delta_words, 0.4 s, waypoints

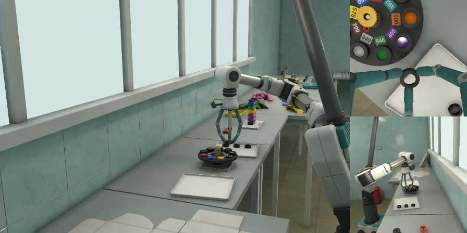R 230 460 1602, 0 100 0, 9 0 100, 26, tips 0 -17 198, 18 10 199, -18 11 199. Base. Camera 1361, 0 21 98, 100 2 0

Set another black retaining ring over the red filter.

R left 96 up 25 near 90 ccw 15 close 15t500515495i479488492m521488492 B500500500
